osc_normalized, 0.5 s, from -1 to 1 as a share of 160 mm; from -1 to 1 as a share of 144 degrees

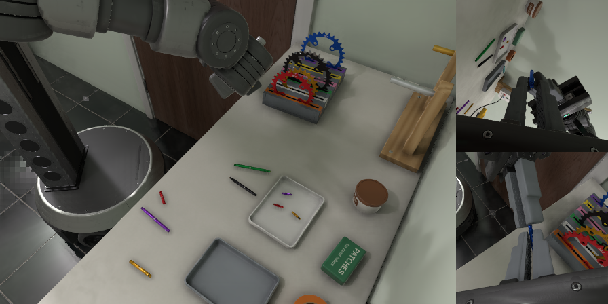R 585 -333 139, 7 73 -68, 85 32 42, 5. L 575 -299 134, 42 -89 -17, 34 -2 94, 13. Camera 527 -906 594, 3 63 -78, 100 -8 -3

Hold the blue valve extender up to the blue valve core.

[0.000, 0.000, 0.000, 0.000, 0.000, 0.000, 1.00, 0.001, -0.002, 0.003, -0.186, 0.400, 0.076, 0.76]
